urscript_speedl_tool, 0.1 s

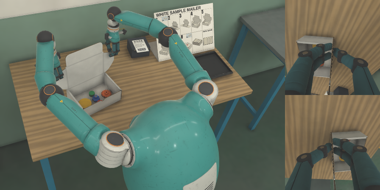R -61 1122 1280, -3 99 -11, 62 -6 -78, 0, tips 0 -8 145, 12 6 146, -12 6 147. L -316 1125 1082, 10 99 0, -62 6 78, 0, tips 0 7 145, 12 -7 146, -12 -7 146. Base. Camera 2123, 7 75 66, 100 -10 0

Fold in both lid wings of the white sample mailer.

speedl(in_tool([0.000, 0.000, 0.000, 0.00, 0.00, 0.00]), a=5) # right
rq_move(255) # right
set_thumb([0.000, 0.000, 0.000]) # right
set_index([0.000, 0.000, 0.000]) # right
set_middle([0.000, 0.000, 0.000]) # right
speedl(in_tool([0.000, 0.000, 0.000, 0.00, 0.00, 0.00]), a=5) # left
rq_move(255) # left
set_thumb([0.000, 0.000, 0.000]) # left
set_index([0.000, 0.000, 0.000]) # left
set_middle([0.000, 0.000, 0.000]) # left
set_base([0.000, 0.000, 0.00])
